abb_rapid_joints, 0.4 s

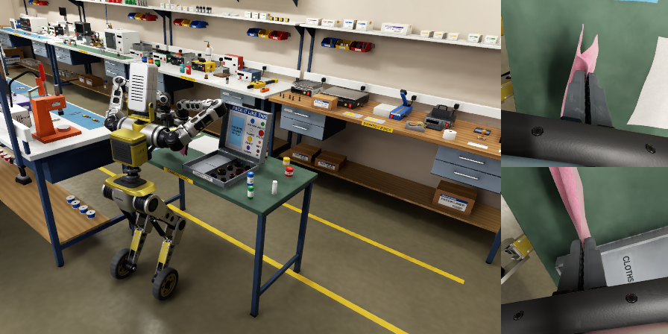R joints 125 30 -104 120 119 -79 9, 321 -73 167, 1 1 -100, 96 -27 0, 2. L joints 134 31 -119 113 123 -74 142, 370 105 166, 0 0 -100, 96 -27 0, 2. Torso joints 314. Base. Camera -1375 -1389 1019, 80 40 -44, 46 -88 5
T_ROB_R: MoveAbsJ [125.5,30.1,-104.4,120.2,118.6,-79.1,8.9], vmax, fine, tool0;
T_ROB_R: g_MoveTo 2.2;
T_ROB_L: MoveAbsJ [133.6,30.5,-119.3,113.0,123.3,-73.8,142.2], vmax, fine, tool0;
T_ROB_L: g_MoveTo 2.4;
Set_torso [314.0];
Set_base [0.0,0.0,0.0];

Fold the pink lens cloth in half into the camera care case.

T_ROB_R: MoveAbsJ [125.6,30.2,-104.3,120.1,118.8,-79.4,8.8], vmax, fine, tool0;
T_ROB_R: g_MoveTo 0.7;
T_ROB_L: MoveAbsJ [133.6,30.5,-119.2,112.8,123.4,-74.1,142.1], vmax, fine, tool0;
T_ROB_L: g_MoveTo 1.5;
